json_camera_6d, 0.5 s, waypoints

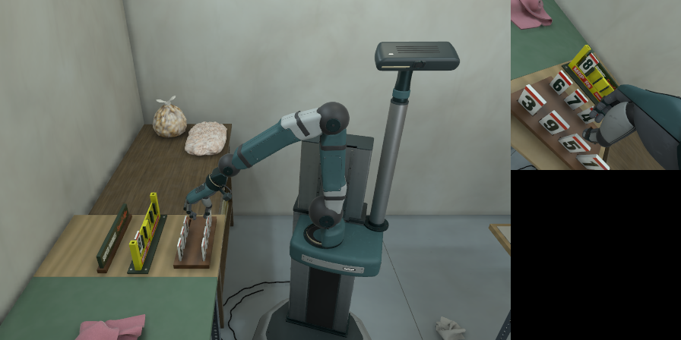R -196 160 1357, 0 79 61, -100 2 -3, 23, tips 15 28 124, 21 66 126, 5 66 125. Base. Camera 1803, -1 -85 -52
{"arm": {"position": [-0.196, 0.160, 1.357], "rotation": [0.040, 0.607, -0.794, -0.999, 0.022, -0.034], "gripper": 0.023, "thumb": [0.015, 0.028, 0.124], "index": [0.021, 0.066, 0.126], "middle": [0.005, 0.066, 0.125]}, "base": [0.000, 0.000, 0.000]}

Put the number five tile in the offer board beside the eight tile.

{"arm": {"position": [-0.175, 0.158, 1.373], "rotation": [0.024, 0.622, -0.783, -1.000, 0.023, -0.012], "gripper": 0.023, "thumb": [0.015, 0.028, 0.124], "index": [0.021, 0.065, 0.125], "middle": [0.005, 0.066, 0.125]}, "base": [0.000, 0.000, 0.000]}
